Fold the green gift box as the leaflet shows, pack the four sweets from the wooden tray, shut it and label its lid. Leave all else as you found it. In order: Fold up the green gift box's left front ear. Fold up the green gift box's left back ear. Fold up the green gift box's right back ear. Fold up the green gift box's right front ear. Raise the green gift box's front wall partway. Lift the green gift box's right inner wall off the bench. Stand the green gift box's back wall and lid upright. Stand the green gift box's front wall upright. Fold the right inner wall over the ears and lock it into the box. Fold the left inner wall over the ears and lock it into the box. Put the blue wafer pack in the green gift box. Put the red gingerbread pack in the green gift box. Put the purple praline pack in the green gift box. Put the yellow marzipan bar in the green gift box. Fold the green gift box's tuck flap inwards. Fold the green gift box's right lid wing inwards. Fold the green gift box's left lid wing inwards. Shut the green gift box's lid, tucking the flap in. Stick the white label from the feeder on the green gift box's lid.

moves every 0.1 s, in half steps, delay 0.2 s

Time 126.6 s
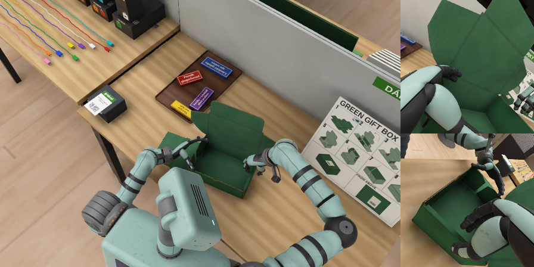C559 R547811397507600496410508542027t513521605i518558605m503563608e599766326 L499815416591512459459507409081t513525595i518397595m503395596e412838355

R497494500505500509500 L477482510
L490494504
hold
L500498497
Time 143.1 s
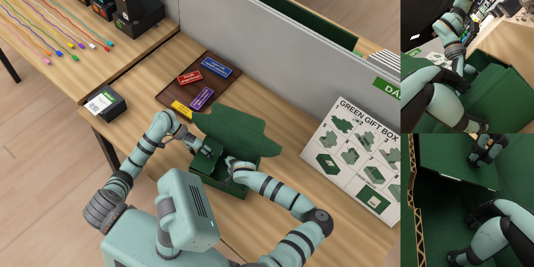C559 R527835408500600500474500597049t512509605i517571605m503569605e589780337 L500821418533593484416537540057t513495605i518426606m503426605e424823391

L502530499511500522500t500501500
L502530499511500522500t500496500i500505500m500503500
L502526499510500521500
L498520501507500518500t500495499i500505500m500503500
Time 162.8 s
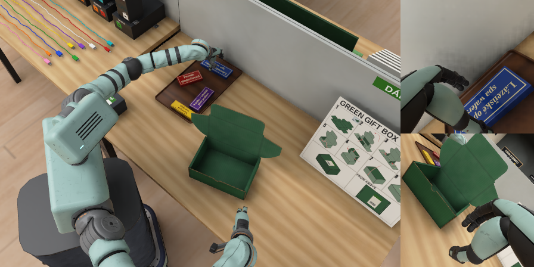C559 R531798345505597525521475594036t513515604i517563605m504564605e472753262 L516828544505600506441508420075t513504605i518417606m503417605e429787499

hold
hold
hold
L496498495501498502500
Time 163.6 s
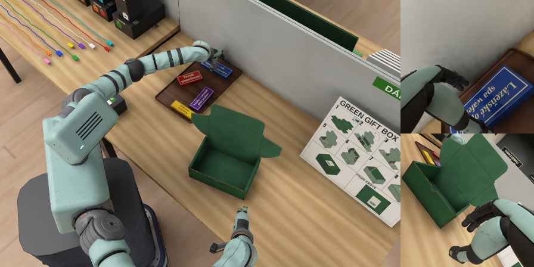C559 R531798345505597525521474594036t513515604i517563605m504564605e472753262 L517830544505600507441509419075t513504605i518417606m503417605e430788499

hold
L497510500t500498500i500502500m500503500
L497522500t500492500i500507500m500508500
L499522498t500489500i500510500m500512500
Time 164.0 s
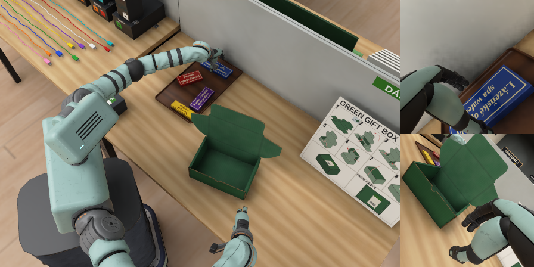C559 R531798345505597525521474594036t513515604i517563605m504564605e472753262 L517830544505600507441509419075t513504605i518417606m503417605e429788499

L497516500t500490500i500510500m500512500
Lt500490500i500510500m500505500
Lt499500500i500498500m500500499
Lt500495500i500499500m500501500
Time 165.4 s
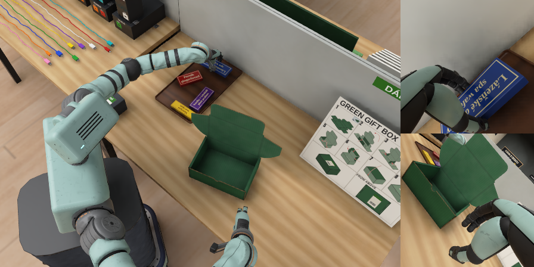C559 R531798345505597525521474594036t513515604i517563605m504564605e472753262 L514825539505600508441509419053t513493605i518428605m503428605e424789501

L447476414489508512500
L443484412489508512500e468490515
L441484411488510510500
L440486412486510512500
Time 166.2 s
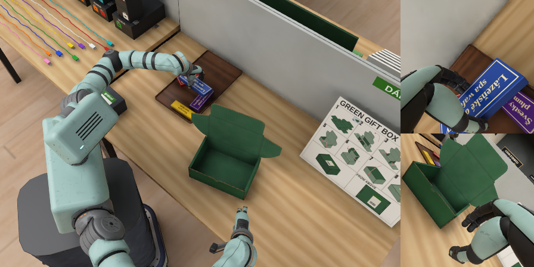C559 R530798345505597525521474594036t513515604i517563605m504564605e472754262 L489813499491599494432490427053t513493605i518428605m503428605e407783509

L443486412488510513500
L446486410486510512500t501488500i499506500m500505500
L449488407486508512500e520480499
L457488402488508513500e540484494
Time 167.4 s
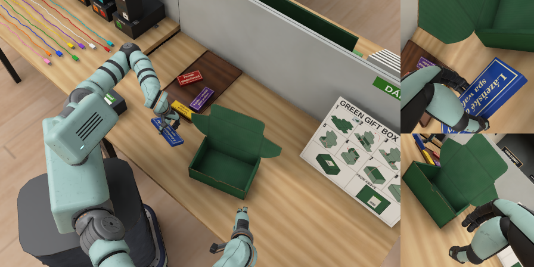C559 R531798344505597525521474594036t513515604i517563605m504564605e472754262 L466808438467591477426460447053t513493605i517428605m503428605e431770502

hold
hold
hold
hold
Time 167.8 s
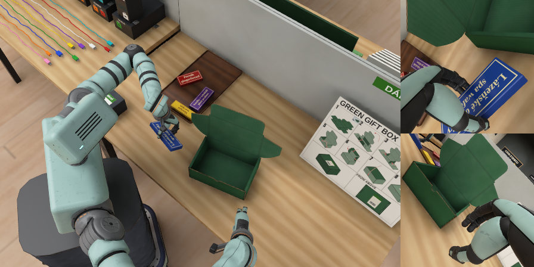C559 R530798345505597525521474594036t513515604i517563605m504564605e472753262 L466808435465591476426458448053t513493605i517428605m503428605e433770501

L498496501t499489499i500507500
hold
L498498501
hold
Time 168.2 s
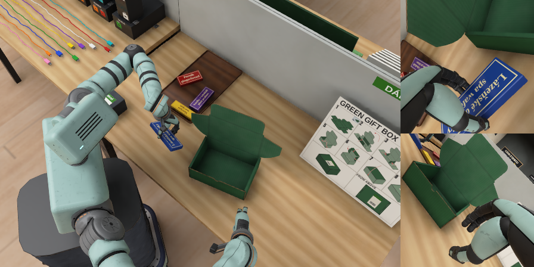C559 R531798344505597525521474594036t513515604i517563605m504564605e472753262 L466808435465591476426458448053t513493605i517428605m503428605e433770501

hold
Le501488502
Le498460504
Le495440507
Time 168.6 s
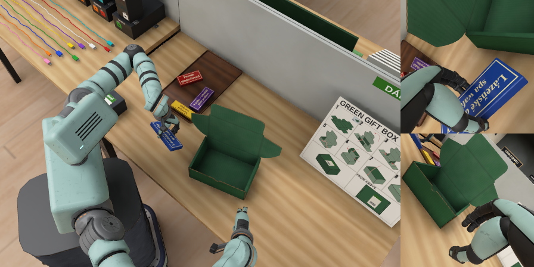C559 R531798344505597525521474594036t513515604i517563605m504564605e472753262 L466808435465591476426458448053t512493605i517428605m503428605e433770501

Le497434500
Le497434497
Le498444494
hold
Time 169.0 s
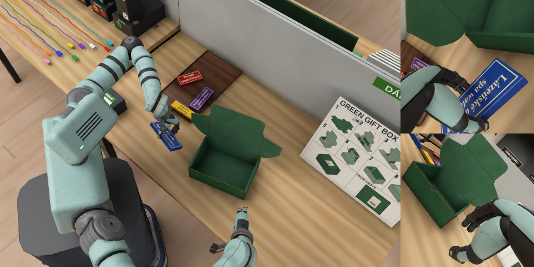C559 R531798344505597525521474594036t513515604i517563605m504564605e472754262 L466808435465591476426458448053t512493605i517428605m503428605e432755502

hold
L504498499
L538498480505496496500
L574496463509492489500
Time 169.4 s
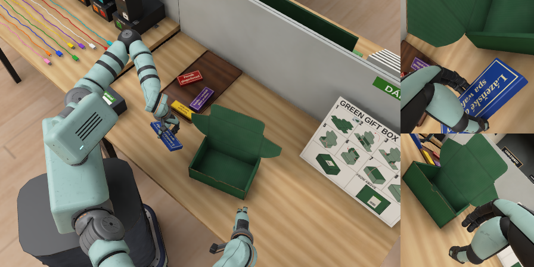C559 R531798344505597525521474594036t513515604i517563605m504564605e472754262 L466808435465591476426458448053t512493605i517428605m503428605e432751501

L591496453512490487500
L594496450512490487500
L592496450512490487500
L588496452511490485500
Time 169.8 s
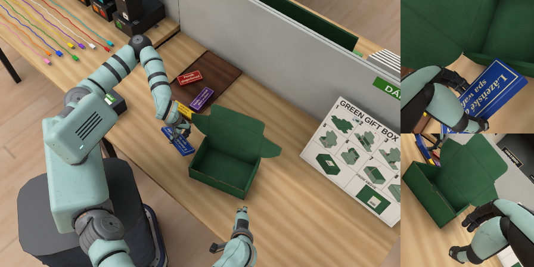C559 R531798345505597525521475594036t513515604i517563605m504564605e472754262 L480808429471594480427465442053t512493605i517428605m503428605e445751492

L590496454511490485500
L593498454511490485500
L593506454513488484500e546522413
L585518458514486483500
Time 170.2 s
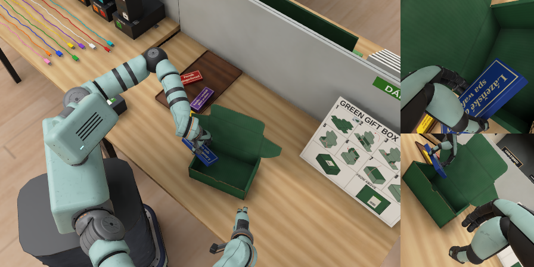C559 R531798344505597525521474594036t513515604i517563605m504564605e472753262 L501808419481597487429477434053t512493605i517428605m503428605e459750475

L561546473516484478500
L538572489519484476500
L517584498519486479500
L507584502514488483500t501488499i500506500
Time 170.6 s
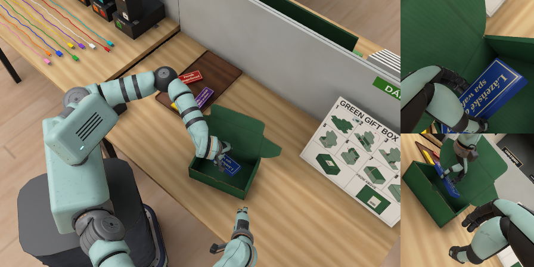C559 R531798344505597525521474594036t513515604i517563605m504564605e472753262 L520814411493600497435493425053t512493605i517428605m503428605e467755457

L501570502506492489500
L498550501
L497524503
hold
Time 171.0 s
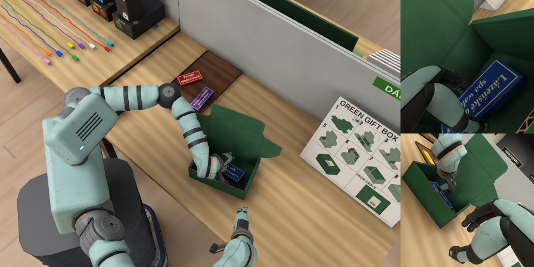C559 R531798344505597525521474594036t513515604i517563605m504564605e472753262 L523832411504600507441508419053t513493605i518428605m503428605e469765448

L496502501
hold
Lt500492500i500505500m500504500
Lt500497500i500502500m500501500
Lt500501500i500499500m500499500
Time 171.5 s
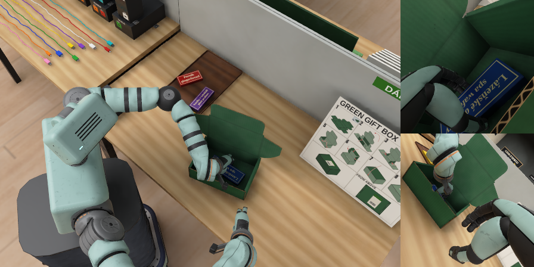C559 R531798344505597525521474594036t513515604i517563605m504564605e472753262 L523835411505600507442509419053t513493604i518428605m503427605e469768448

Lt500501500i500499500m500499500
Lt500502500i500498500m500498500
Lt500503500i500498500m500498500
Lt500507500i500494500m500494500
Lt500515500i500489500m500490500
Lt500517498i500492500m500490500
Lt500517497i500495500m500494500
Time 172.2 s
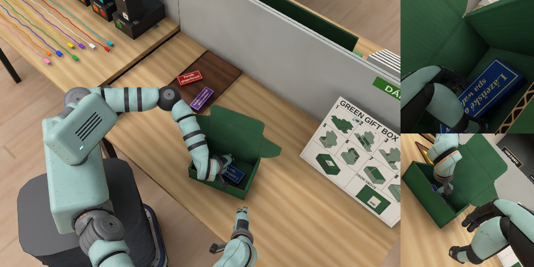C559 R531798344505597525521474594036t513515604i517563605m504564605e472753262 L523835411505600507442508419059t513495604i518424606m503424605e469768448

Lt500511496
hold
hold
Lt501499500
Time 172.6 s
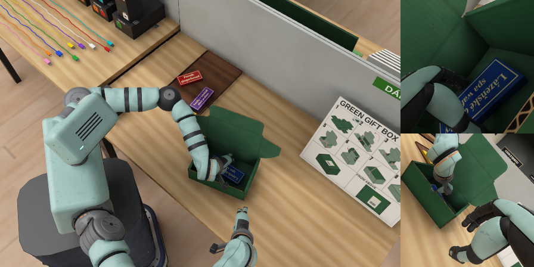C559 R531798344505597525521474594036t513515604i517563605m504564605e472753262 L523835411505600507442508419081t513511603i518414605m503414605e469768448

L497490503t500496502
L497452503t499494503
L494410502498502501500
L481400506491506508500
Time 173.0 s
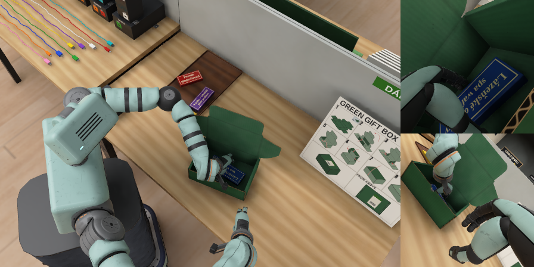C559 R531798344505597525521474594036t513515604i517563605m504564605e472753262 L523834411505600507442508419081t513511602i518414605m503414605e469765449

L467412510483512517500t500498501
L455430515479514521500e481468564
L445446522477516522500e475482569
L427464532480516523500e466488580
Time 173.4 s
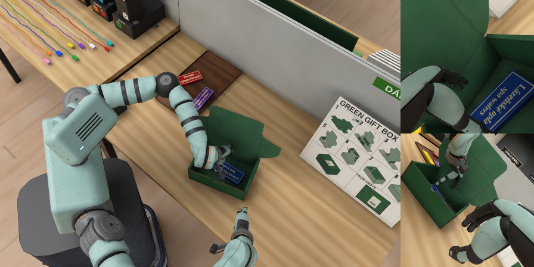C559 R531798344505597525521474594036t513515604i517563605m504564605e472753262 L519816411499600500437500422081t513508604i518414605m503414605e468755456

L411480540484514519500
L403492547486512515500
L400496550488512513500
L401498551489512515500
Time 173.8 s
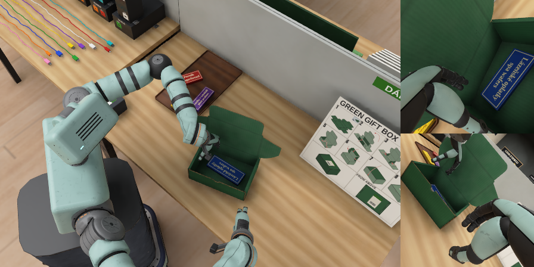C559 R531798344505597525521474594036t513515604i517563605m504564605e472753262 L504808417484598487430479431080t513507604i518414605m503414605e460751473

L403500553489512515500e434508573
L407500557491508513500e425510573
L413500567494502511500e414504569
L433502582499490508500e409496563
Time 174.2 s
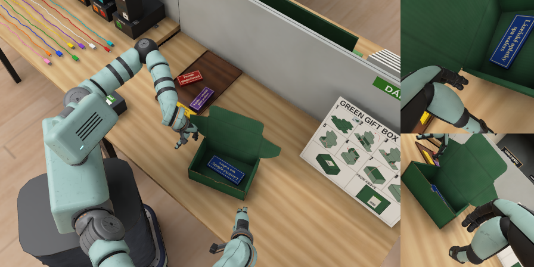C559 R531798344505597525521474594036t513515604i517563605m504564605e472754262 L480808429473594479427466441080t513507604i518414605m503414605e442751495

L459502593504478505500e411494550
L483504597507470502500
L498504592510466499500
L505504585513466500500
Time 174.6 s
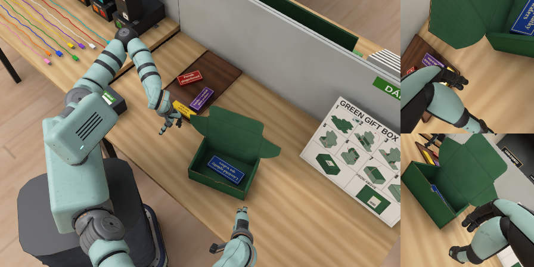C559 R530798344505597525521474594036t513515604i517563605m504564605e472753262 L468808447472593476435463434080t513507604i518414605m503414605e423749506

L508504580514466498500
L510506573513466497500
L511506567512466495500
L511506562515466495500
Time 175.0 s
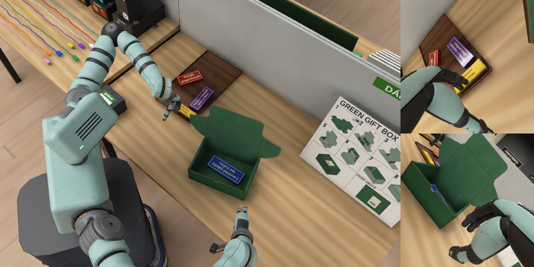C559 R531798345505597525521474594036t513515604i517563605m504564605e472754262 L469810463478595477452469418080t513507604i518414605m503414605e416748508

L511506559515466495500
L513506555513466497500
L512506553513466497500
L513506552512466495500
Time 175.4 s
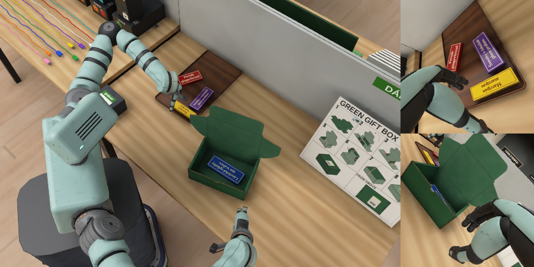C559 R531798345505597525521474594036t513515604i517563605m504564605e472754262 L473812479487598482477479405080t513507604i518414605m503414605e414748508

L513506552512466495500
L513508552513466497500
L513508552513466497500e523484490
L515510554513466497500e534456481
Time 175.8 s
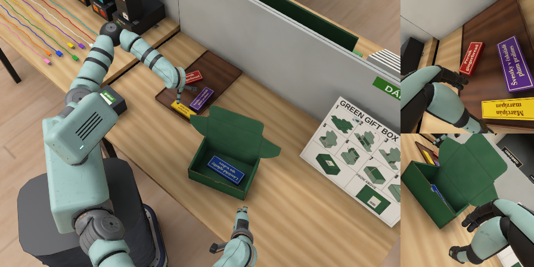C559 R531798345505597525521474594036t513515604i517563605m504564605e472753262 L476814491494599488503488401080t513507604i518414605m503414605e417749508

Re506502500 L514512559513468497500e542446472
L515518569512470495500e534474478
L517524575510474496500
L516532576506484498500
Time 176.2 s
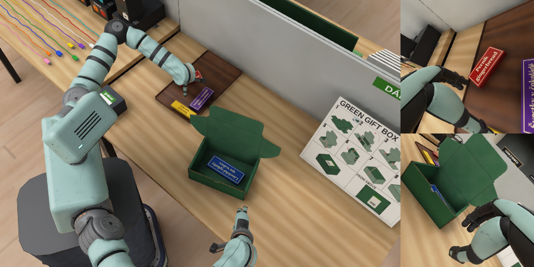C559 R531798344505597525521474594036t513515604i517563605m504564605e472753262 L480817505498600496528497404080t513507604i518414605m503414605e424740503

L514536575503494497500
L512540572
L510538563502500499500
L506524537
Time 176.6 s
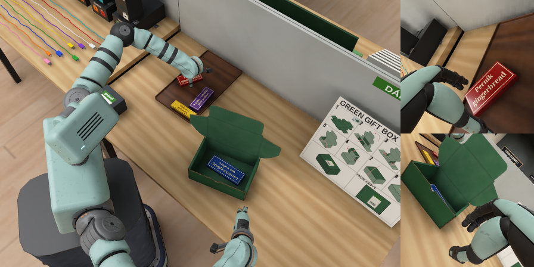C559 R531798345505597525521474594036t513515604i517563605m504564605e472754262 L484824519499600500538500407080t513507604i518414605m503414605e426745503

hold
hold
hold
hold
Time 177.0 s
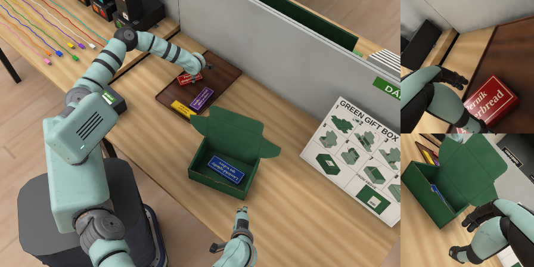C559 R531798345505597525521475594036t513515604i517563605m504564605e472754262 L486830528500600500538500408080t513507604i518414605m503414605e428750503

L497498500
L497504500t500495500i500505500m500505500
L499518498500498500500t500489500i500510500m500511500
L499522498t500489500i500511500m500511500
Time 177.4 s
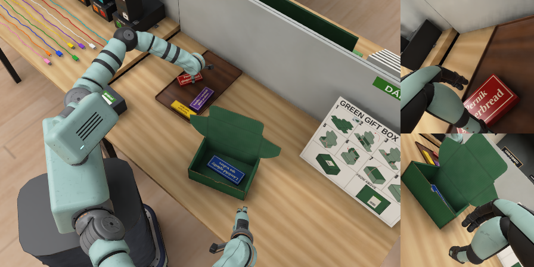C559 R531798345505597525521474594036t513515604i517563605m504564605e472754262 L485830528500600500538500407080t513507604i518415605m503414605e428751504

L497518497500498500500t500492499i500510499m500512499
L496510498t500495499i500510500m500511500
L497502500t500491500i500504500m500505500
Lt500499500i500501500m500499500
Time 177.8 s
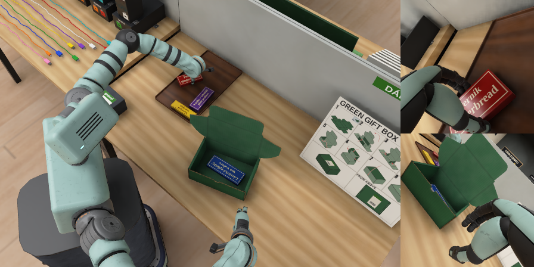C559 R531798345505597525521474594036t513515604i517563605m504564605e472754262 L485834528500600500539500408057t513496605i518427605m503426605e430753503

Lt500494500i500502500m500500499
Lt500490500i500506500m500503500
Lt500487499i500508499m500505499
hold
Li500509499m500505499
L497492500
L497480500
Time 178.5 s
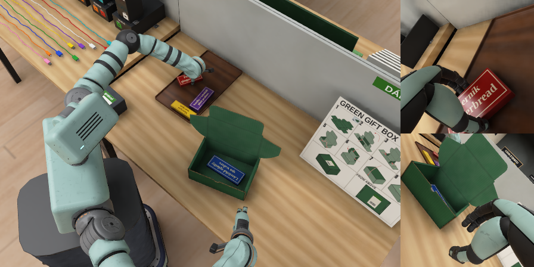C559 R531798345505597525521474594036t513515604i517563605m504564605e472754262 L485835528500600500539500408051t513494604i518430605m503430605e430753503

L497458487
L490432464
L484424442498506501500
L481432432494516502500
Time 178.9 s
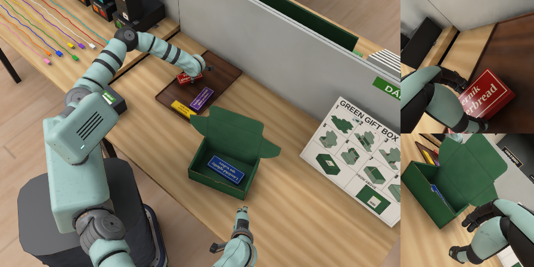C559 R531798345505597525521475594036t513515604i517563605m504564605e472754262 L485829526500600500539500408051t513494604i518431605m503430605e428751503

L480450428491524502500
L481472432490530504500
L481484435488532505500t502487500i499508500
L481488435488532505500
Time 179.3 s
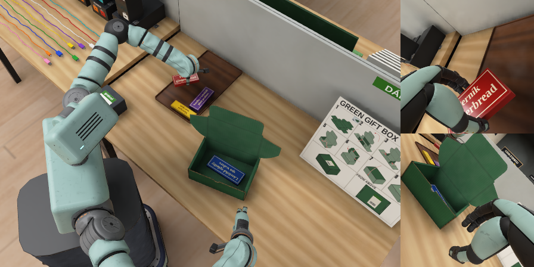C559 R530798344505597525521474594036t513515604i517563605m504564605e472754262 L481816511499600496526497404051t512494604i518431605m503430605e422741504

L482488436488532505500
L482488436487532503500
L480488438487532503500
L481488435488532505500t500488499
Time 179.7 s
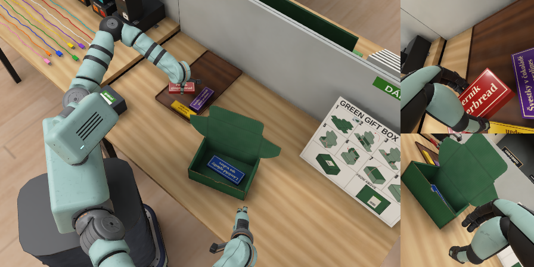C559 R531798345505597525521474594036t513515604i517563605m504564605e472754262 L477814495494599488499488401051t514494605i517430605m503430605e416739506

L482488436488532505500
L482488436487532503500
L481488435487532503500
L482488433487532503500
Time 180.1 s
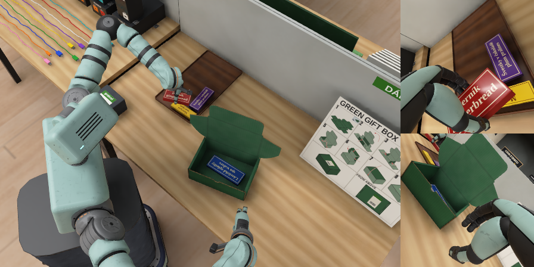C559 R531798345505597525521474594036t513515604i517563605m504564605e472754262 L474812482488598483478481404051t514494605i517430605m503430605e415738506

L484490432487532503500
L485490431488532505500e519490491
L487490427488532505500t499488499
L487490424489532502500
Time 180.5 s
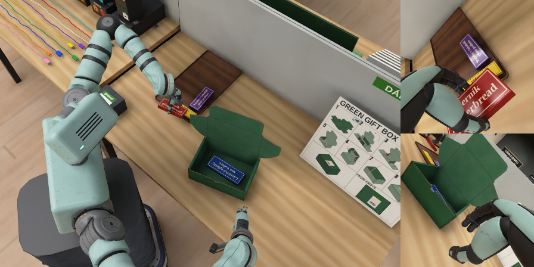C559 R531798345505597525521474594036t513515604i517563605m504564605e472754262 L470810467480596478456472415051t514494605i517430605m503430605e415737505

L489492423489532502500
L489492420487532503500
L489492420487532503500
L489492420487532503500
